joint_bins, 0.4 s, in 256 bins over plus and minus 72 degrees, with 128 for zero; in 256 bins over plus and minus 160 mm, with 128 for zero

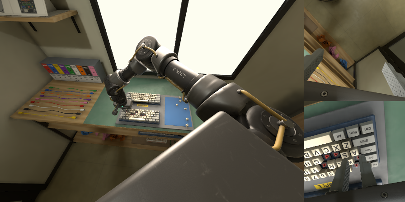R joints 96 2 -131 83 -54 3 -149, 570 -113 844, 12 -10 -99, 63 77 0, 19. L joints -19 137 23 109 -69 39 134, 433 451 1194, 0 0 -100, 0 100 0, 110. Torso joints 764. Head -33 50. Camera 117 -41 1456, 54 -35 -77, -54 -84 0

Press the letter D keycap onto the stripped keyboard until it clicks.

129 153 137 149 115 118 156 51 128 128 128 127 128 128 128 255 127 128 128
